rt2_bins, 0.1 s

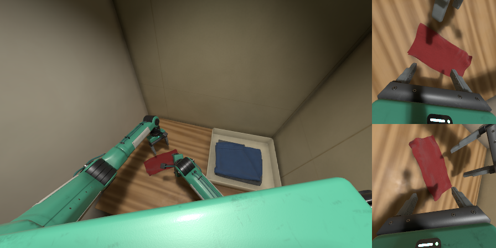R 464 5 107, 47 24 -85, 87 2 49, 90. L 591 82 92, -32 -13 -94, -56 82 8, 90. Base. Head -9 52. Camera 130 -11 906, 61 -9 -79, -15 -99 0

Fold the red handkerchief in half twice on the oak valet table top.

0 128 129 130 128 130 125 46 125 132 126 125 127 117 47 128 128 128 128 128
